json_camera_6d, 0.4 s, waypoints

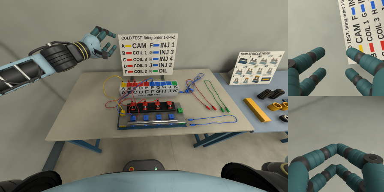R 158 -268 101, -62 -76 -19, 71 -44 -55, 0, tips 19 -3 129, 19 6 130, -19 5 130, -19 -5 130. L -152 -251 436, 49 -61 62, -14 64 75, 30, tips 19 23 131, 19 -24 131, -19 -24 131, -19 23 131. Base. Head -2 52. Camera 1460, 0 -61 -79
{"right": {"position": [0.158, -0.268, 0.101], "rotation": [-0.334, 0.473, -0.815, 0.709, -0.444, -0.548], "gripper": 0.000, "thumb": [0.019, -0.003, 0.129], "index": [0.019, 0.006, 0.130], "middle": [-0.019, 0.005, 0.130], "ring": [-0.019, -0.005, 0.130]}, "left": {"position": [-0.152, -0.251, 0.436], "rotation": [0.859, 0.459, -0.228, -0.143, 0.642, 0.753], "gripper": 0.030, "thumb": [0.019, 0.023, 0.131], "index": [0.019, -0.024, 0.131], "middle": [-0.019, -0.024, 0.131], "ring": [-0.019, 0.023, 0.131]}, "base": [0.000, 0.000, 0.000], "head": [-0.036, 0.909]}

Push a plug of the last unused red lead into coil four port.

{"right": {"position": [0.158, -0.269, 0.101], "rotation": [-0.334, 0.473, -0.815, 0.708, -0.445, -0.548], "gripper": 0.000, "thumb": [0.019, 0.022, 0.111], "index": [0.019, -0.034, 0.097], "middle": [-0.019, -0.034, 0.096], "ring": [-0.019, 0.034, 0.096]}, "left": {"position": [-0.153, -0.251, 0.436], "rotation": [0.859, 0.458, -0.228, -0.143, 0.642, 0.753], "gripper": 0.031, "thumb": [0.019, 0.023, 0.131], "index": [0.019, -0.024, 0.131], "middle": [-0.019, -0.023, 0.131], "ring": [-0.019, 0.023, 0.131]}, "base": [0.021, -0.117, 0.213], "head": [-0.034, 0.909]}
